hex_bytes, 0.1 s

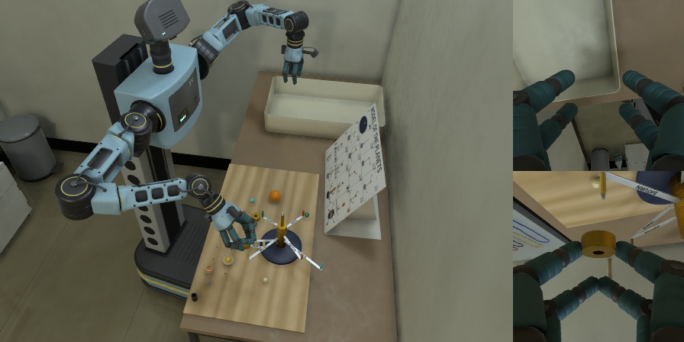R -26 995 700, 62 71 -33, 46 0 89, 26, tips 19 -21 130, 19 21 131, -19 6 126, -19 -6 126. L 139 903 1416, 0 100 0, -34 0 -94, 43, tips 19 30 131, 19 -29 131, -19 -29 131, -19 29 131. Base. Camera 1175, 0 71 70, 100 0 0

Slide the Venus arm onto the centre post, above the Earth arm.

75C923808819811825E698008008008008008008008008008008008008008008008008008009D9800800800800800800800800800800800800800800800
